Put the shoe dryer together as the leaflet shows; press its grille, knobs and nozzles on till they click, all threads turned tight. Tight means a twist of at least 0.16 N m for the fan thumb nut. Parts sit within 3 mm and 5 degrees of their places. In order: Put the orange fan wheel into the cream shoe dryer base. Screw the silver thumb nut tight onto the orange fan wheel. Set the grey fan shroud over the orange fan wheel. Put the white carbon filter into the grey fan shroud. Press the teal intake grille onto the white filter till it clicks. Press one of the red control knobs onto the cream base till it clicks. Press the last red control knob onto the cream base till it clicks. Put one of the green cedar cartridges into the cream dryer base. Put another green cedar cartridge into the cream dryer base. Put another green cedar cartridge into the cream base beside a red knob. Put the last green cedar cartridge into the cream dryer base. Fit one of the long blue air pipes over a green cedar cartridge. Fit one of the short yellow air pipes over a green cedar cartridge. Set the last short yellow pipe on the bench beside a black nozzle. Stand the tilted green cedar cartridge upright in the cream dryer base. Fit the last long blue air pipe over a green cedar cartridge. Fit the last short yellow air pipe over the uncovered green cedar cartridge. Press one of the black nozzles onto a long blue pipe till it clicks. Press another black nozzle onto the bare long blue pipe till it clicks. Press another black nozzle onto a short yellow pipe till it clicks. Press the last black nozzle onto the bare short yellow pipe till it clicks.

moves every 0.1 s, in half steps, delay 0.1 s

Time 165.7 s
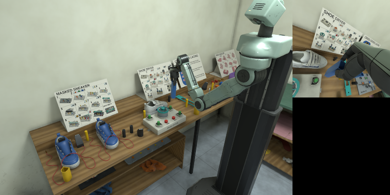C528 R550662623500600500483500598020t520529649i520581650m508554576r486551567e592668544

R500456500e500458500
R501460498e500460500
R501460498e500462500
R500460500e500462500
R500462500e500462500
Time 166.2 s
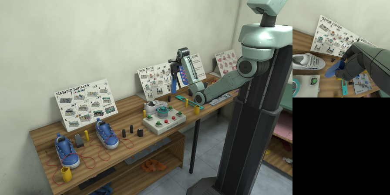C528 R550650623500600500483500598020t520529649i520581650m508554576r486551567e591656544

R500464500e501464498
R500462500e501462498
R500460500e500460500
R501462498e501462498
R501474498e505468494
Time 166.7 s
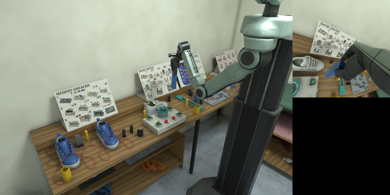C528 R550640623500600500483500598020t520529649i520581650m508554576r486551567e591645544

R500488500e504482495
hold
hold
Rt503520495
hold
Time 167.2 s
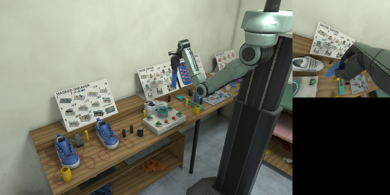C528 R550637623500600500483500598020t520529649i520581650m508554576r486551567e592641543

hold
B495500500
B482500500
B468500500
B459500501
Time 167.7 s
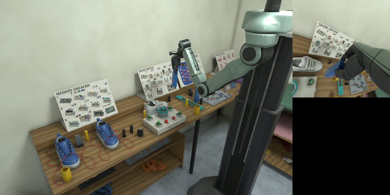C528 R553637625501600501483500599020t521529649i520581650m508554576r486551567e595641545

B455500501
B455500500
B461500500
B473500501
B488500500
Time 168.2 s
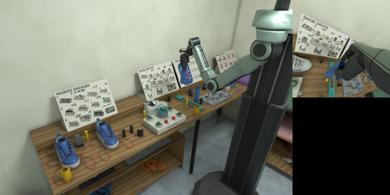C528 R573637641500600500483500598020t521529649i520581650m508554576r486551567e613641559

hold
hold
hold
hold
hold
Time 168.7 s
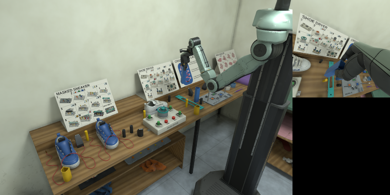C528 R573637641501600500483500598020t521529649i520581650m508554576r486551567e615641561

hold
hold
hold
hold
R481506479500492500500
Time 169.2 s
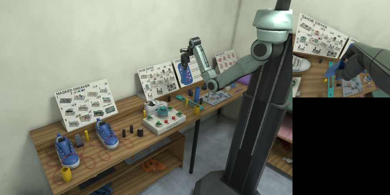C528 R574637641500600500483500598020t521529649i520581650m508554576r486551567e615641561

R459514458500486500500
R445528443501480498500
R440544436501476498500
R442556437500476500500
R445560443499478502500
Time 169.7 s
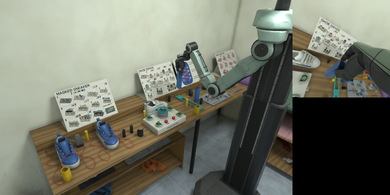C528 R561645628501600501466500594020t521529649i520581650m508554576r486551567e614646553

R449562445499478502500
R449566445500476500500
R449570448502476501500
R456572452502476501500t501520495
R471564469500480500500
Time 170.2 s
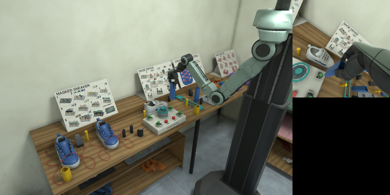C528 R546664613501600502446499584020t521529649i520581650m508554576r486551567e616653540

R486554485499486502500
R496538495
R500522500500498503500
R500508500
R501504498
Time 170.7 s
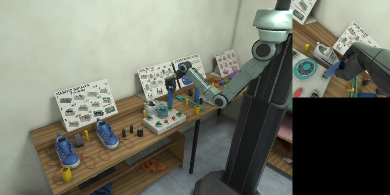C528 R543675610501600502439499579020t520529649i520581650m508554576r486551567e620657534

hold
hold
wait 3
R502498501
hold
hold
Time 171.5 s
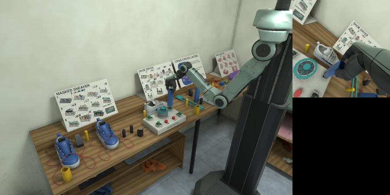C528 R543675610500600502439499579020t520529649i520581650m508554576r486551567e620657534

hold
R503518502
R503536502501502498500
R503532502
R500518500500500500500
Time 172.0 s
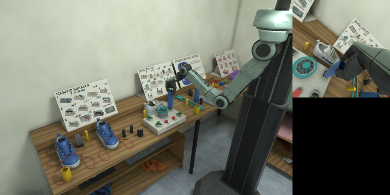C528 R544680610501600502439499579020t520529649i520581650m508554576r486551567e621658533

R500514500
R500516500
R501522498
R501530498
R503530500
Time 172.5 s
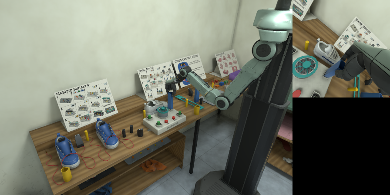C528 R544683610500600502439498579020t520529648i520580650m508554576r486551567e622658532

hold
R500514503
hold
Rt500515497i502485496
R501502498t500505499i500495499
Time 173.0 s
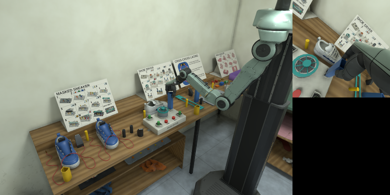C528 R544686610501600502439499579019t520529648i520580650m508554576r486551567e623659531

R500500500t500499500i500501500
Rt501499500i500501500
Rt501499500i500501500
hold
R500498500t500497500i500502500
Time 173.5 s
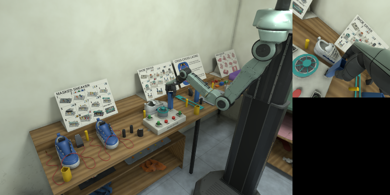C528 R544686610501600502439499579023t520526649i520582650m508554576r486551567e623659531

R500494500t500493500i500508500m500499504r500499503
R500486500t500489500i500513499m500498508r500499506
R500462500500502500500m500498509r500499507
R505438504500506500500t499496500m500499508r500499507
R520428517500518500500m499500506r500499506
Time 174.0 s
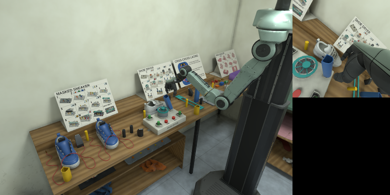C528 R544680610501600502440499580039t520516649i520595649m508552584r487550574e622658532

R540434534498532499500r500499505
R556446546498538499500t500501500r500499503
R565462553498538499500m500500501
R570470557500536500500
R570472557500536500500
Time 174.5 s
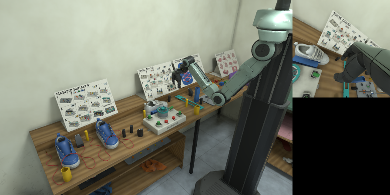C528 R558665621501600501467499595038t519517649i520596649m508552589r487548580e619655539

R570474557500538497500
R569476558500538497500
R571480559501538498500
R573484559501538498500
R573490559500536500500
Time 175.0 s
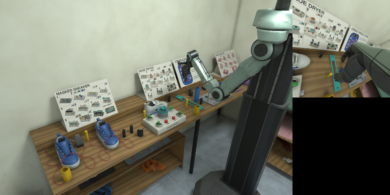C528 R577659638501600500503500600038t519517649i520596649m508552590r487548580e620651548

R573494559500536500500
R573498559501538498500
R573500559501538498500
R571500559501536498500
R572502558501536498500
